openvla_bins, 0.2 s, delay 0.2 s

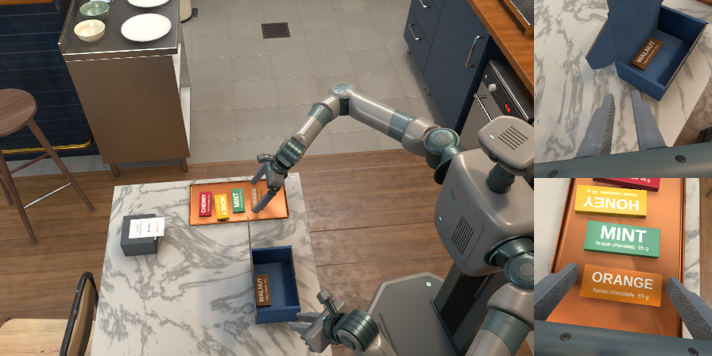R -43 64 1824, -49 60 63, -7 -75 65, 124. L 79 379 1310, -46 18 87, 68 -56 48, 24. Base. Camera 1439, -1 -66 -75

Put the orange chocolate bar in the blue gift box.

127 128 128 128 128 127 212 128 128 128 128 128 128 47 128 128 128
